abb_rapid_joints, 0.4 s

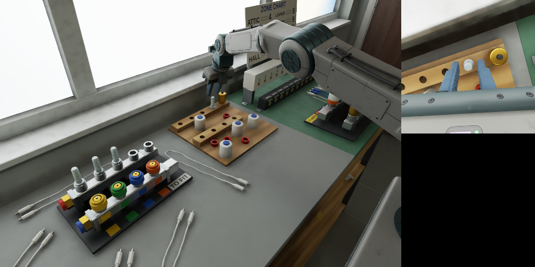R joints 10 72 -19 38 22 51 -8, 826 -211 103, 34 -9 -94, -26 -97 -1, 30. Torso joints 555. Base. Camera 189 502 571, 58 -58 -58, -71 -70 0
MoveAbsJ [9.9,72.2,-18.6,37.8,22.1,51.3,-8.3], vmax, fine, tool0;
g_MoveTo 29.8;
Set_torso [555.3];
Set_base [0.0,0.0,0.0];

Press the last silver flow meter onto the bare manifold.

MoveAbsJ [9.9,72.9,-18.5,37.9,22.1,50.3,-8.3], vmax, fine, tool0;
